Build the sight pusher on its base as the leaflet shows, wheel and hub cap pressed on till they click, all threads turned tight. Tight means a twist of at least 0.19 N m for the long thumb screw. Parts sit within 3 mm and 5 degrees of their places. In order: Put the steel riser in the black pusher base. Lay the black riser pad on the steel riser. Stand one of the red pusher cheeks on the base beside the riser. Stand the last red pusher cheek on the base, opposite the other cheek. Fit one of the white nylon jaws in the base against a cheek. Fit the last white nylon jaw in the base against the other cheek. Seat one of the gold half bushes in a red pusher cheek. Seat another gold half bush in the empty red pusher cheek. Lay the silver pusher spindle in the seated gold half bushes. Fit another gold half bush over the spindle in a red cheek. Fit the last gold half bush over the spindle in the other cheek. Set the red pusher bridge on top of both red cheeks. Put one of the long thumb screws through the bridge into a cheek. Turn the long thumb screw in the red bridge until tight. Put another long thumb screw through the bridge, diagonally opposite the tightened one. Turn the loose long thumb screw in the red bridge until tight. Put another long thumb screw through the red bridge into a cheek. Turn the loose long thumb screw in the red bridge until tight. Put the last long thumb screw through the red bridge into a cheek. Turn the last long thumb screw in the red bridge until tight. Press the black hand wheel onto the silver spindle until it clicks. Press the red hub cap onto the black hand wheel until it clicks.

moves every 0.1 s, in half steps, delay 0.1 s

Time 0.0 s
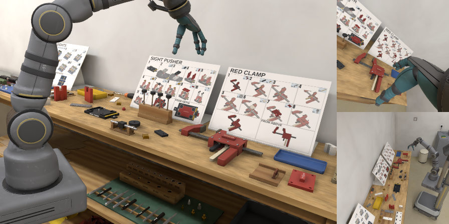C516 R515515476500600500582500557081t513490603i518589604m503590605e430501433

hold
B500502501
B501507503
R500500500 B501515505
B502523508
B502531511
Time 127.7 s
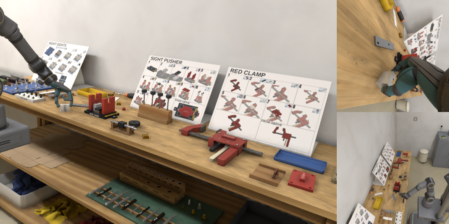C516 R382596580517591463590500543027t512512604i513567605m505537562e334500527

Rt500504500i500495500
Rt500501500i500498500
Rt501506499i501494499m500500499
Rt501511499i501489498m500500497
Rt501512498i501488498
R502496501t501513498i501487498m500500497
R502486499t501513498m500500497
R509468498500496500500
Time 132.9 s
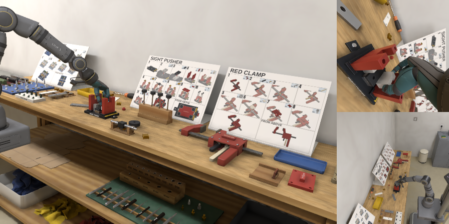C516 R431589576532592476556502583023t512515605i512562605m505538552e346503530

R502518501
R500516500
R500512500
hold
hold
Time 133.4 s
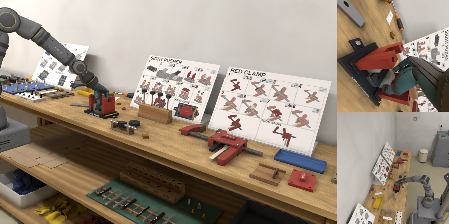C516 R431593576532592476556502583023t512515605i512562605m505538552e348504532

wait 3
Rt500507499i501494499
Rt500499500i500499500
Ri500501500
R502502501t500498500i500501500
Rt500498500i500502500
Rt500498500i500503500
R500500500t500493500i500509500m500499504
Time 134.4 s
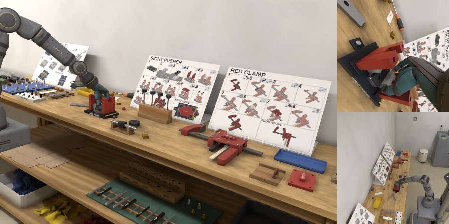C516 R431593576532592476556502583027t512511605i512564605m505538552e348504532

Rt500494500m500498506
Rm500499507
Rt501499500m500500505
Rm500500504
hold
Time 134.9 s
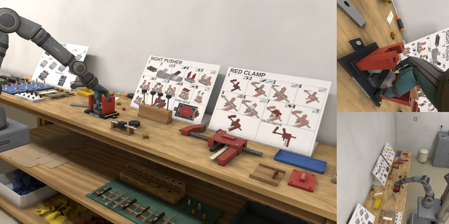C516 R431593576532592476556502583036t512506605i512573605m505536560e348504532

Rm500500502
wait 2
R502490501
R500476500
R500454500
R501438502500502500500
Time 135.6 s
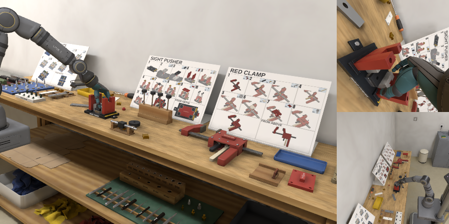C516 R431591576532592476556502583036t513506605i512573605m505536562e347503531

R502430507502504501500
R504432516503510503500
R507444533504518507500
R512458551507528511500
R513470569511534512500
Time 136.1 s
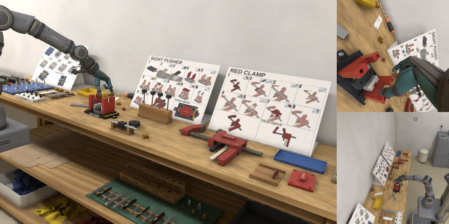C516 R432577579528593476562502579036t513506605i512573605m505536562e343502529

R515476575513540512500
R515484577513542512500
R514490579516542511500
R514494579516540509500
R514500579519540508500
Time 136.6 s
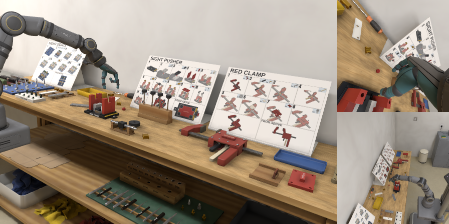C516 R434573596512597479583502556036t513506605i512573605m505536562e347507541

R515514577519542508500
R515528577519542508500
R513546577517542505500
R513560575518540503500
R513568570518538501500
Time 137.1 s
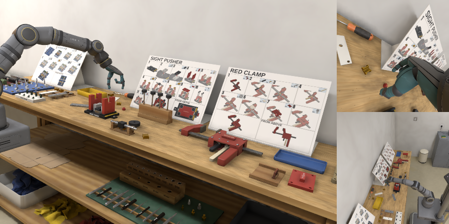C516 R437578614501600490596501527036t513506605i512573605m505536562e353519556

R509566561516532501500
R506554543512524501500
R505538524508514500500
R503520511
hold
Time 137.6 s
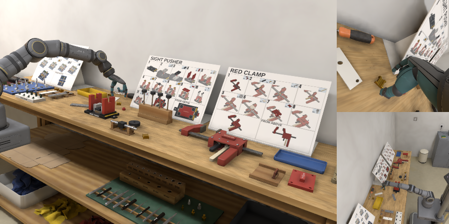C516 R439590625499600500600501507036t513506605i512573605m505536562e357533566

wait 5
R501498498
hold
hold
hold
Rt500499500
Rt500498500i501503500m500500503
Rt500493500i503508500m499504518
Rt500489500i505513500m499523536
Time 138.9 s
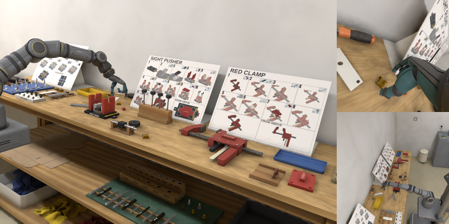C516 R439591625499600500600501507037t513505605i513573605m505536563e357533566

Rt500490500i505512499m499544538
Rt500490499i505507499m501544524
Ri503503499m502532507
Rm501516500
hold
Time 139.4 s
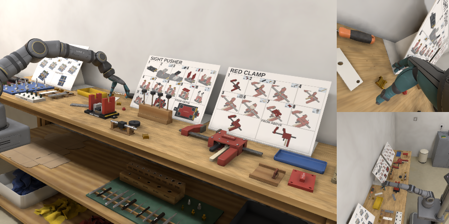C516 R439591625499600500600501507081t513491604i519587605m505582606e357533566

Rt500502501i500497501m500497500
Rt500508501i500492500m500490499
R501502498t500514501i500489500m500489500
R501504498t500511501i500491500m500489500
R501504498t500509500i501490499m500488500
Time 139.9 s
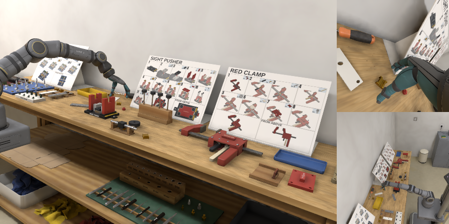C516 R439591625499600500600501507071t513496604i519579606m505580605e357533566

R500506500i500490500m500489500
R501506498t500502498i500496500m500495500
R501508498t500506499i500496500m500497500
R501506498t500501500m500498500
R501506498t500505500i500495499m500495499
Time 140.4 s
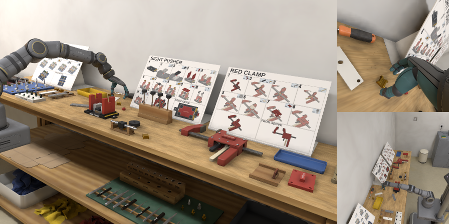C516 R439592625499600500600500507046t513508604i520567605m505567605e357534566

R500506500i500499500m500499500
R501508498t500504500i500499500m500499500
R501508498t500508499i500497500m500498499
R501512498t500501500i500501500m500501500
R500518500
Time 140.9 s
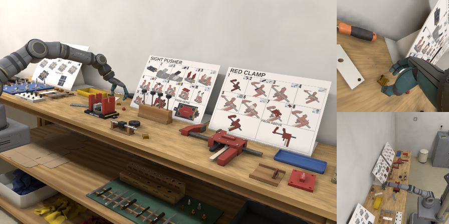C516 R439594625499600500600501507039t513513604i520564605m505564605e357534567

R500526500
R501528498498502499500t500499500
R501524498m500501500
R501518498
hold
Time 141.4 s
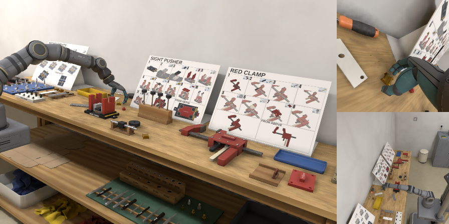C516 R439599625500600499600500506040t513513604i520566605m505566605e357536568

hold
R500500500
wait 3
Rt500503500i500497500m500497500
Rt500505500i500495500m500495500
hold
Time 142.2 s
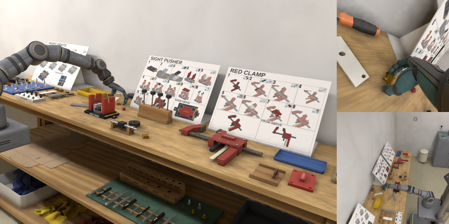C516 R439601625500600499600500506038t513514604i520565605m505565605e357536568

Rt500504500i500495500m500495500
Rt500504500i500496500m500495500
Rt500504500i500496500m500495500
Rt500504500i500496500m500495500
Rt500504500i500496500m500495500
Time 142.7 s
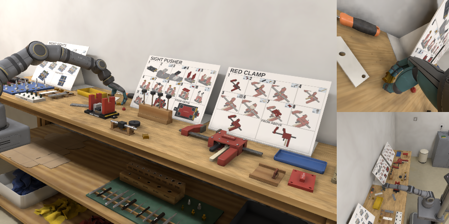C516 R438601625500600499600500506025t513520605i520558605m505557605e357536568

Rt500505500i500496500m500495500
Rt500505500i500496500m500495500
Rt500501500i500499500m500499500
Rt500505499i500499500m500498499
Rt500509497i499497499m500496498
hold
R502498499t500510498i499495499m500494498
R502492499
R501480496
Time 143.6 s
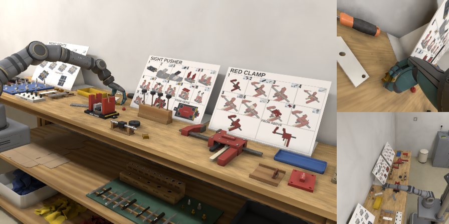C516 R439600625500600499600500506017t513523604i519553605m506553605e357536568

R493460488502504499500
R488434476504510499500t501508498i500497499
R480412461506518500500
R474402448506522500500
R468402438507526498500
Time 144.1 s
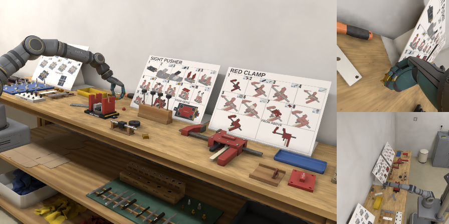C516 R437590621500600502600500501012t513526604i520551605m506551605e353529565

R466410432507530498500
R462432424509534498500
R459454419509536497500
R455476414509538497500
R453490411510540495500
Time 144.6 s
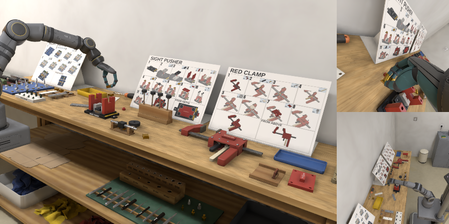C516 R429573606503600509598498478012t513526604i520551605m506551605e342514556

R454500409508542494500
R457506414508540494500
R465512429506532495500
R474518448505524497500
R486520471
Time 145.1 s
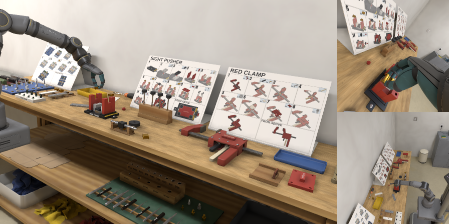C516 R419572588511598514587497451012t513526604i520551605m506551605e332505544

R494518486500506500500
hold
hold
hold
hold
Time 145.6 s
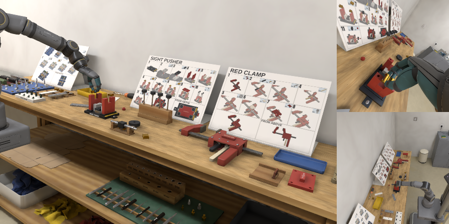C516 R417576584513598514584497446012t513526604i520551605m506551605e330505542

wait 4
Re509496492
Re517494484
Rt502509498m499496499e523492480
hold
hold
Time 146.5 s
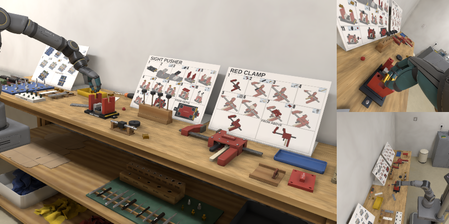C516 R417576584513598514584497446012t513526605i520551605m505551605e333504540

hold
hold
R502502501504500501500
R502504499510498503500
R502508499510498503500
R502508499509498505500
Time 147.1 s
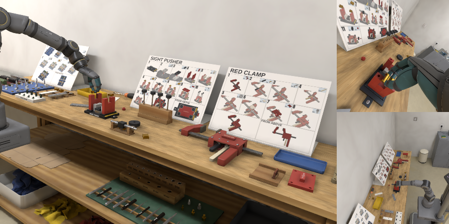C516 R417576584512598516584498446012t514526605i520551605m505551605e334503539

R502508499
R505504497505500506500
R506504495506498508500
R507502496509498513500
R505502497511498518500
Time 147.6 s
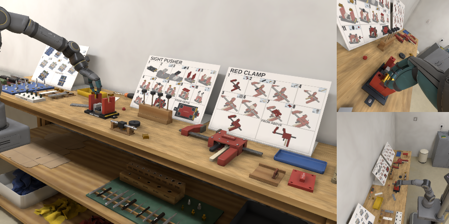C516 R418577584508597521585504447012t514526605i520551605m505551605e335503538

R505502497513498519500
R505502497511498518500
R503500497506498514500
R502500499501498511500
R500500500496500507500
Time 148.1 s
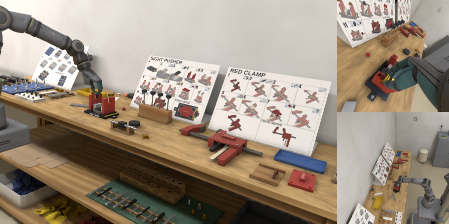C516 R418578583496596529584519449012t514526605i520551605m505551605e337503536

R501502502489500507500
R503502503487500509500t500509497
R503504503485500510500
R503504503485500510500
R503502503485500510500
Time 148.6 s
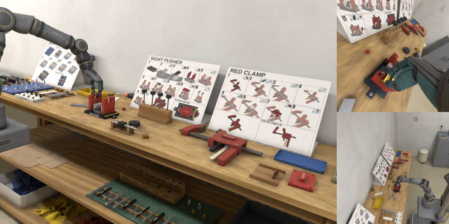C516 R418578583489597523583521448012t513526605i520551605m505551605e339505541

R501502502489500507500
R502500501494500505500
hold
hold
hold
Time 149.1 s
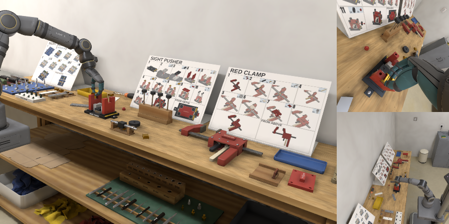C516 R418579584484598515582522447012t513526604i520551605m505551605e341507545

R502504501
R502506501
R502512501
R500516500
R500518500
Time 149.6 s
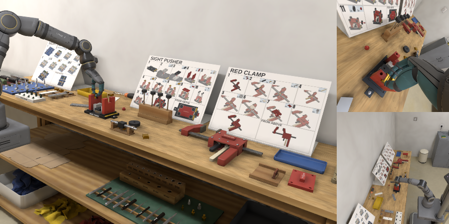C516 R418581584484598515582522446012t513526604i520551605m505551605e341507545

R502518501
R502514501
R502512501
hold
hold
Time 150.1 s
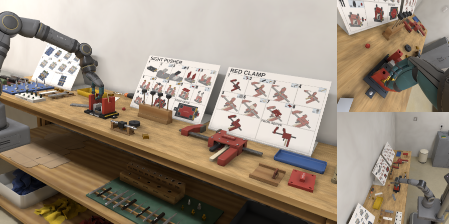C516 R418584584484598515582522447012t513526604i520551605m505551605e341508546

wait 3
Rt500505499i500499500m500498499
Rt500499500i500499500m500499500
Ri500501500m500501500
Rt500498500i500502500m500502500
Rt500498500i500503500m500503500
Rt500497500i500504500m500504500
Rt500491500i500509500m500509500
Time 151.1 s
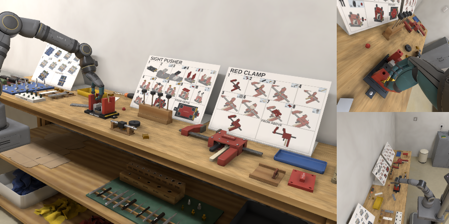C516 R418584584484598515582522447016t513524604i520553605m505553605e341508546

Rt500487500i500509500m500510500
Rt500488499i500507500
Rt500493499i500504500
Rt500501500
hold
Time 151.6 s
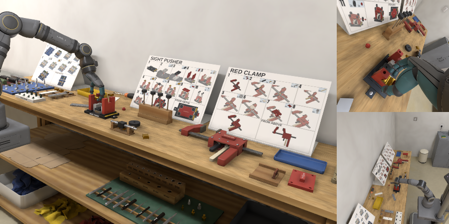C516 R418584584484598515582522447040t513511604i520563605m505564605e341508546

hold
hold
R501490498m500501500
R501476498
R503456497498496499500
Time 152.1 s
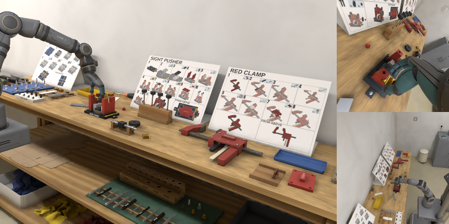C516 R418583584484598515582522446037t513514604i520564605m505564605e341508546

R509442492497490497500
R524444476495482494500
R543456454494476492500
R567474428492472491500
R582488412493470489500
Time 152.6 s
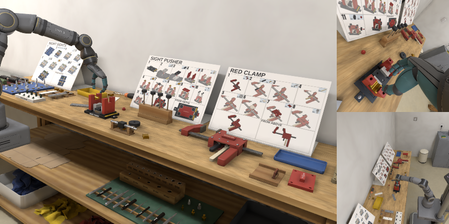C516 R423573578486598511588517456037t513514604i520564605m505565605e341505541

R590496401493468489500
R590500399493468489500
R590500399493470488500
R590504401495470488500
R577522416495472488500
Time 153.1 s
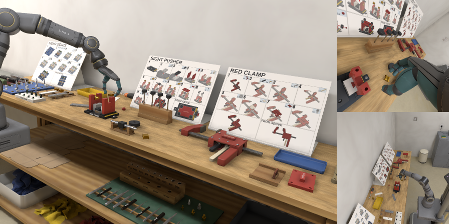C516 R443572556492600502597508477037t513514604i520564605m505565605e347505536

R562546433497474489500
R537576461497480491500
R518590480498484493500
R504582495499490496500
R500560500
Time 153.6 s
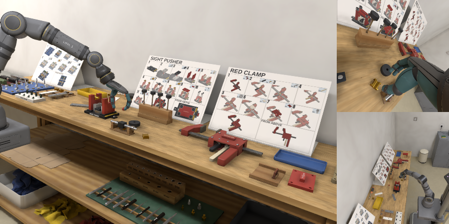C516 R453585545499600499600501494037t513514604i520564605m505565605e355507535

R500530500501498498500
hold
hold
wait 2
R498506501t500501500m500499500
R498516501
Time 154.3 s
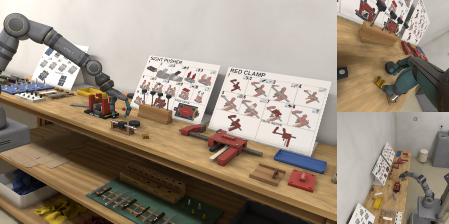C516 R453591545500600499600500496037t513514604i520564605m505565605e357509535

R497528503502498501500
R498534501
R498536501
R498536501
R500528500
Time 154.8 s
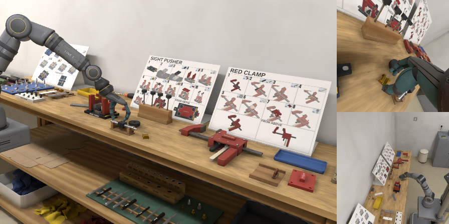C516 R452596545500600500600500496036t513515604i520564605m505564605e359510536

R500520500
hold
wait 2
Rm501500500
hold
hold
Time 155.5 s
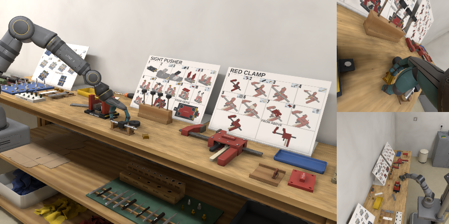C516 R452601545500600500600500496036t513515604i520564605m506564605e361511537

R501502502
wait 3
Rt500503500i500498500m500497500
Rt500505500i500496500m500495500
Ri500496500
Rt500505500i500496500m500495500
Ri500496500m500495500
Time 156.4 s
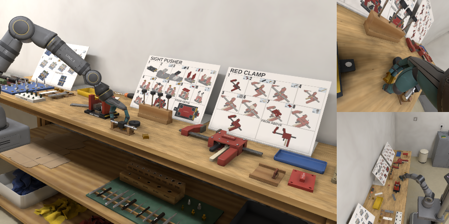C516 R452601545500600500600500497029t513518604i520560605m506559605e361511537

Rt500505500i500496500m500495500
Rt500505500i500496500m500495500
Rt500505500i500496500m500495500
Rt500506500i500496500m500495500
Rt500501500i500496501m499500500
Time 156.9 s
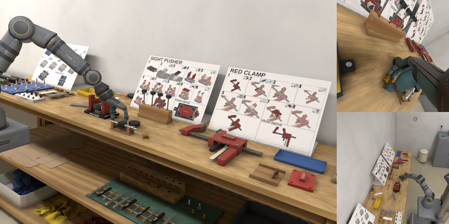C516 R452600545500600500600501497020t513521605i520554605m506553606e361511537

R500502500t500503499i500499500m499499499
Rt501508498i500499499m500497498
Rt501512497i500497498m500494498
hold
R500500500
R500490500i499497499
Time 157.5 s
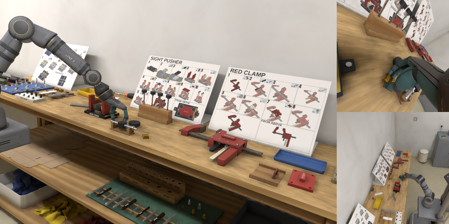C516 R452601545500600500600500496018t513522605i520553605m506552605e361511537

R499476502501498498500
R495448511502494499500
R487420521504490499500
R480394534506484500500m500497499
R473386542509480498500
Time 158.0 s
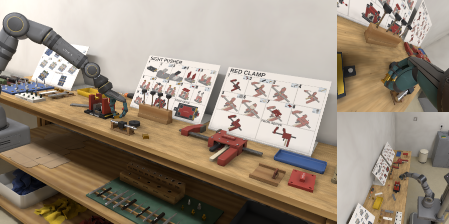C516 R451591548500600502600500500013t513525604i520552604m505551605e357508534

R466398552511486499500
R462420558513498500500
R462452560513516500500
R465476554513530500500
R472492546509540498500
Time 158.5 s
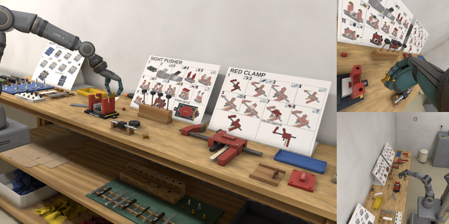C516 R443572560502599510600498502013t513526604i520552604m506551605e346502528

R477498537507546498500
R480500532507548498500
R481502530507548498500
R483502528505546497500
R484502527505544497500
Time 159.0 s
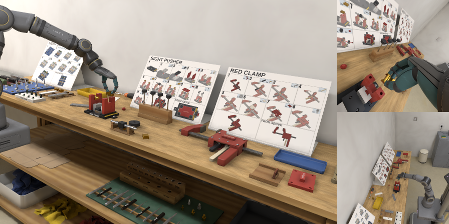C516 R438572568508599515595497468013t513526604i520552604m506551605e342502533

R485508523503538497500
R489516517503530497500
R493520510501520498500
R498520506
hold
